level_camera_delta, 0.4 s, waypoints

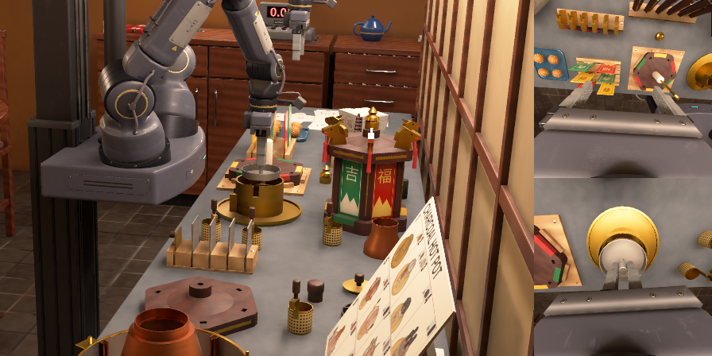R 5 517 1900, 0 100 0, -9 0 -100, 15. L 100 321 2342, 0 100 0, -13 0 -99, 110. Base. Camera 651, 1 28 96, 100 -4 0

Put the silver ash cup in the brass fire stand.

R499536499500500500494 L500500500500500500500 B500500500
